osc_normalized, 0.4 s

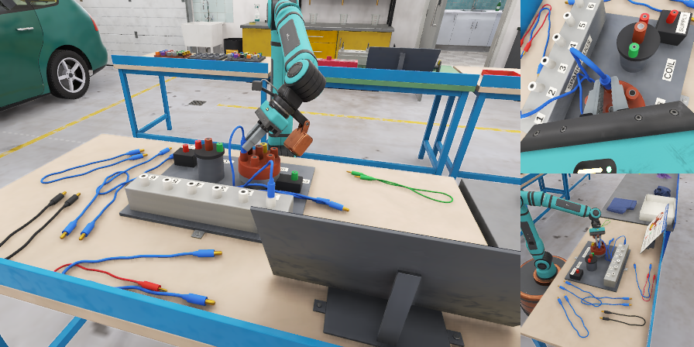R 583 52 131, 39 -58 -72, -83 -55 0, 14. Base. Camera 1295 345 485, -81 -29 -50, -34 94 0

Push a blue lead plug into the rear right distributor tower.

[-0.003, -0.002, 0.002, -0.006, -0.006, -0.001, 0.47, 0.000, 0.000, 0.000]
